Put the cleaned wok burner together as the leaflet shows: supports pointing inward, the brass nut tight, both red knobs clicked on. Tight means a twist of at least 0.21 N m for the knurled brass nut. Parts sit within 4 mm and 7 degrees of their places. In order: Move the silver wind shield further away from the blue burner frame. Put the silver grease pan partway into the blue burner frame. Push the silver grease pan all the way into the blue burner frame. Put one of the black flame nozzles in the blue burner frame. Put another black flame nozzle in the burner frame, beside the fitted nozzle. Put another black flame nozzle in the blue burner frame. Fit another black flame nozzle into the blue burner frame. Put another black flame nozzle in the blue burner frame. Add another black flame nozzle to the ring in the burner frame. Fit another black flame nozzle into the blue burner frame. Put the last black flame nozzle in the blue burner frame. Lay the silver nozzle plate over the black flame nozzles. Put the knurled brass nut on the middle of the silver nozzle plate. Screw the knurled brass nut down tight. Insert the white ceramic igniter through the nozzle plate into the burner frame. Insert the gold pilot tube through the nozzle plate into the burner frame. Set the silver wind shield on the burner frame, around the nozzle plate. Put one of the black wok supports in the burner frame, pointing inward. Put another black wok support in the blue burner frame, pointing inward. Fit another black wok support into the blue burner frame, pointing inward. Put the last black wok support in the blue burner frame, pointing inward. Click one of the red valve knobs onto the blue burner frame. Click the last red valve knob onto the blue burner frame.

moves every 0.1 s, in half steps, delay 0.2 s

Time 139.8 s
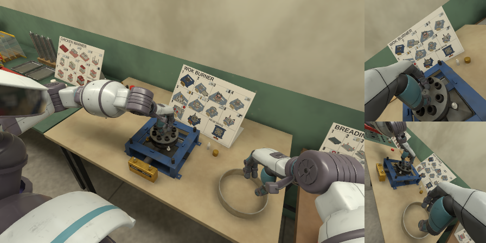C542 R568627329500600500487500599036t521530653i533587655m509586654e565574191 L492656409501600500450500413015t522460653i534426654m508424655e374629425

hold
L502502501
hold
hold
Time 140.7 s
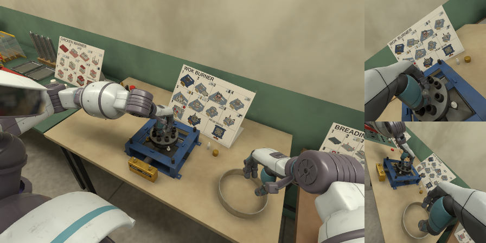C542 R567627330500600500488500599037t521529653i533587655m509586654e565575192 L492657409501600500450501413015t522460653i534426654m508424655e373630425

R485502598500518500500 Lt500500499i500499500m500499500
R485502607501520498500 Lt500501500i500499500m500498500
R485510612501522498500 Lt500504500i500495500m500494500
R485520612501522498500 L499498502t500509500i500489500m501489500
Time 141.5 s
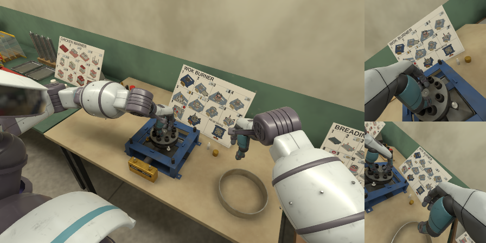C542 R562631367499600499514501599046t521525653i533592655m509591654e585601232 L492656410501600500450500413030t522466653i534415655m508416654e373629425

R488586570502522496500 L427430514500512500500t500502501m500504501e422454507
R486588570502522496500 L417426516499514502500t500496501m499505500e410452503
R489592569501522498500 L412430517497516501500t501494501e399456495
R490592567501522498500 L407436519497516501500e392458487
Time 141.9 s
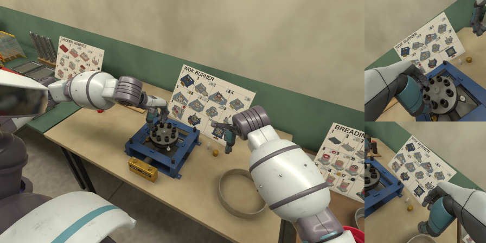C542 R560646383499600499529501596046t521525653i533592655m509591654e586613250 L482645411501600500445501416044t521476653i534413655m509410655e363623426

R492582559501520498500 L401446521497514501500m500501500e383462477
R491570547501516498500 L395456520499514502500e373466467
R495554531502510496500 L391470520500514500500e362468453
R498544517 L388482520500514500500
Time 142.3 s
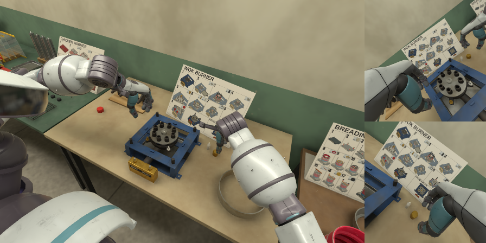C542 R558664397499600499543501590046t521525653i533592655m509591654e584625264 L464632415501600500437500422037t522471654i534413655m509413654e342615424

R499524506501502498500 L386492520497514501500
R499510502 L385496521497516501500
L386500520497516501500
L385500521500514500500
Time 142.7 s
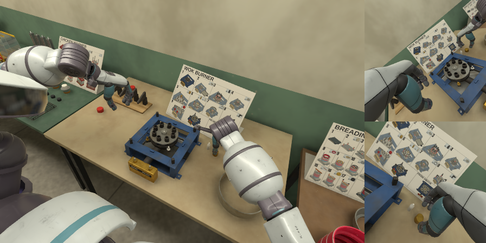C542 R558673401500600500547500588046t521525653i533592655m509591654e582630269 L441628418500600500429500429037t522471654i534413655m509414654e314608413

L385500521500514500500
L385502521499514502500
L386502520497514501500
L388502520497514501500
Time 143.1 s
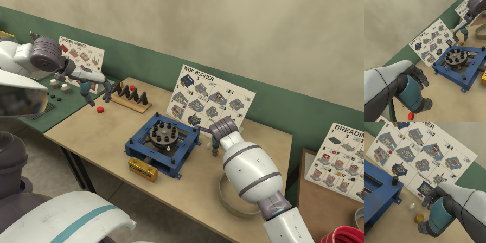C542 R558673401500600500547500588046t521525653i533592655m509591654e582630269 L419627422500600500422500437037t522471654i534413655m509414654e287599392

L387500522500514500500e434428384
L388500520500514500500e448438392
L399500517500514500500
L414500514497512501500
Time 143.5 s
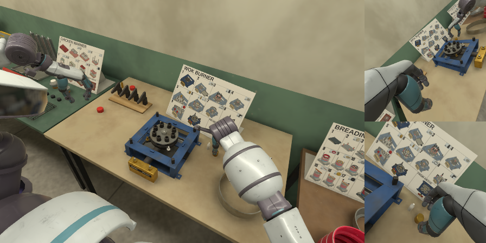C542 R558673401500600500547500588046t521525653i533592655m509591654e582630269 L396628426500600499416499446037t522471654i534413655m509414654e270584368

L435502511499508502500
L454502510499506502500
L477500506
L492500503
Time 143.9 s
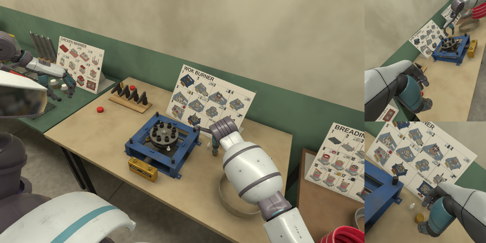C542 R558673401500600500547500588046t521525653i533592655m509591654e582630269 L378627429500600499412500453037t522471654i534413655m509414654e264575352

hold
hold
hold
R498508499t500505500i500495500m500497500
R496520500t500507500i500494500m500495500
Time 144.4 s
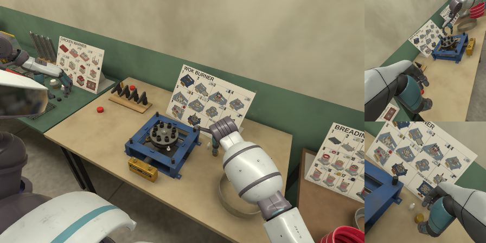C542 R558673401500600500547500588046t521525653i533592655m509591654e582630269 L375627430500600499411499454037t522471654i534413655m509414654e263574351

R496532500i500494500
R498534499t500505500i500494500m500495500
R501530498t500504500i500494500m500495500
R501522498t500504500i500494500m500495500
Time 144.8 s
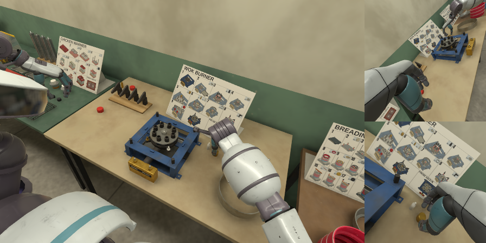C542 R557676401500600500547500588035t521531653i533586655m509587654e581631269 L375627429500600499411499454037t522471654i534413655m509414654e263574351

R498514499t500504500i500494500m500495500e500498500
Rt500504500i500494500m500495500
Rt500501500i500493500m500495500
Rt500499500i500498499m500495500
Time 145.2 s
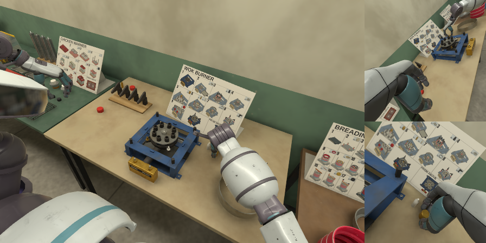C542 R557681401500600500547500588024t521535653i533579655m509581654e581633268 L375627429499600499411499454037t522471654i534413655m509414654e263574351

Rt500505499i500497499m500499500
Rt501512497i499496498m500498498
Rt501516496i499494498m500497498
Rt501511497i499495498m500497498
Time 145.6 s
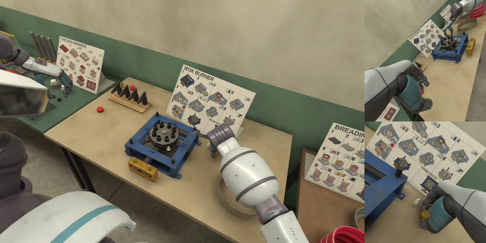C542 R557681401500600500548500588021t521534654i534575655m509577655e581632268 L375627430499600499411499454037t522471654i534413655m509414654e263574351

Ri499494498m500496498
Rm500495498
Rt501511498
hold
Ri499493498
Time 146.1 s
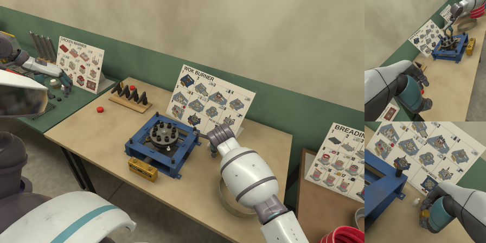C542 R557681401500600500548500588019t521537653i534575655m509578654e581632268 L375627430499600499411499454037t522471654i534413655m509414654e263574351

R497490501
R492474503t502511497
R479452505500498500500
R462432507500496500500t502513496
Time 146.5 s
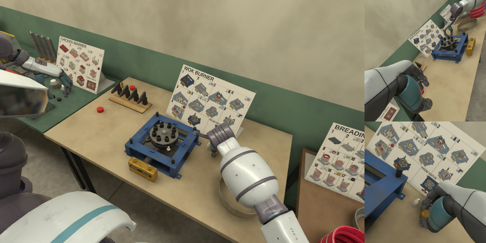C542 R557680401500600500548500588019t521537653i534575655m509578654e581632268 L375627430499600499411499454037t522471654i534413655m509414654e263574351

R448416509500494500500t502514496i498492498m500494498
R436408510500492500500e504478545
R431404511498492499500e504474554
R429402510498492499500e500474561
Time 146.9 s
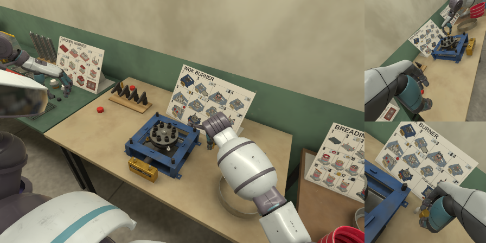C542 R549666403500600500545500589019t522538653i534575655m509578654e582630272 L375627430499600499411499454037t522471654i534413655m509414654e263574351

R422406511498492499500e494480567
R415414512499492502500e491480574
R405432514499492502500e484486582
R395452515499492502500e476494589
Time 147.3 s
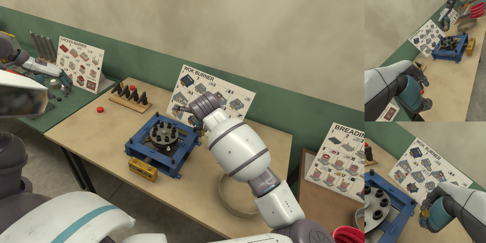C542 R534647405501600500540500592019t522538653i534575655m509578654e581625284 L375627430499600499411499454037t522471654i534413655m509414654e263575351

R385476517498492499500e467506593
R383496518498492499500e461512592
R391516515500494500500e462518577
R410532512500494500500e466524557
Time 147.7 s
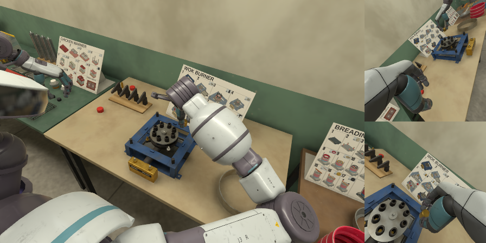C542 R512639408500600500535500594019t522538653i534575655m509578654e577624301 L375627429499600499411499454037t522471654i534413655m509414654e263575351

R435540509e474526536
R459538506499496502500
R480528503 L501500498
R493514501
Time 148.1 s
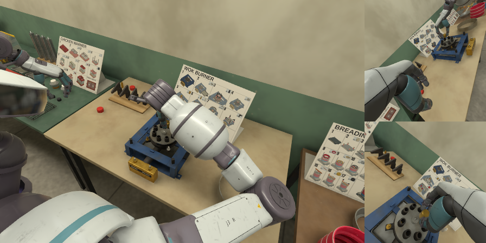C542 R495645410501600500532500595019t522538653i534575655m509578654e570628314 L375627430499600499411499454037t522471654i534413655m509414654e263574351

hold
hold
hold
R501496498
R499492497502502501500
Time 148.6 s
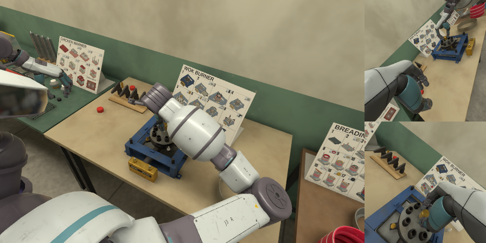C542 R494648411500600499531501595019t522538653i534575655m509578654e569631314 L375627429499600499411499454037t522471654i534413655m509414654e263574351

R500492496
R499500497
R498506499
R498510499
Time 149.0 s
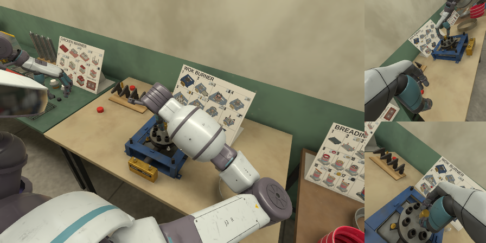C542 R494647410500600500532500595019t522538653i534575655m509578654e569631314 L375627429499600499411499454037t522471654i534413655m509414654e263574351

R500512500
R500512500
R500512500
R500512500
